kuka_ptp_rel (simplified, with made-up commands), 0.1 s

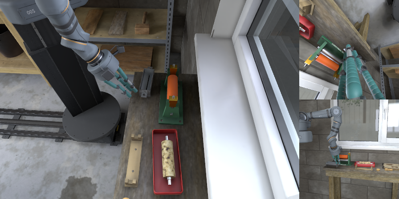R joints -69 93 73 128 119 47 -134, 424 169 71, 31 40 -86, -54 -68 -50, 23. Torso joints 909. Camera 885 -26 702, -49 30 -82, 56 83 -2

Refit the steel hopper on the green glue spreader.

PTP_REL {A1 -1.90, A2 0.91, A3 -0.30, A4 1.14, A5 1.22, A6 1.09, A7 -0.83}
GRIP(62.6)
